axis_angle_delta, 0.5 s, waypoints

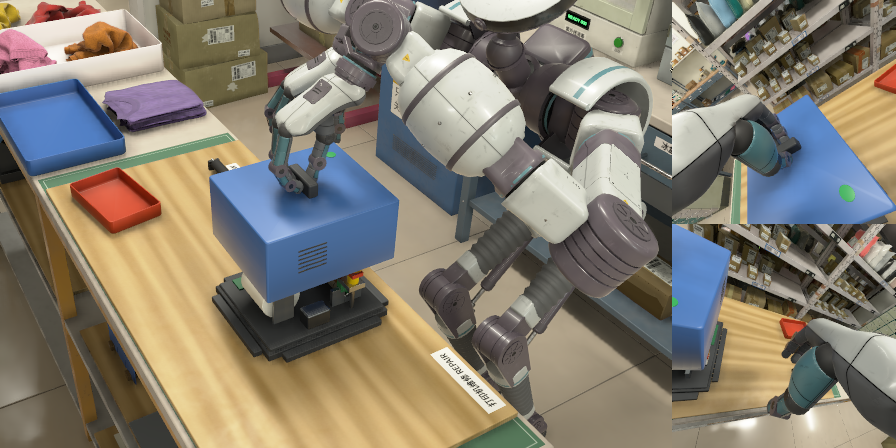R 590 -70 1064, 0 0 -100, 88 -47 0, 80, tips 22 8 153, 30 107 155, 6 108 154. L 734 156 1138, 1 1 -100, -100 2 -1, 13, tips 22 -46 152, 30 -78 154, 6 -79 154. Base. Camera 1303 1100 1815, -46 -68 -57, -84 54 3

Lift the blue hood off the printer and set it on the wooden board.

right position: 2.6 2.9 -0.8; rotation: 0.00 0.00 -1.00 25.2; gripper: 5.1; thumb: 0.0 1.4 0.0; index: 0.0 -1.5 0.0; middle: 0.0 -1.6 0.0
left position: 6.0 13.5 0.8; rotation: -0.98 -0.18 -0.11 0.5; gripper: 0.0; thumb: 0.2 -2.0 -0.7; index: 0.0 1.3 -0.4; middle: 0.0 0.6 -0.2
base: 0.0 0.0 0.0
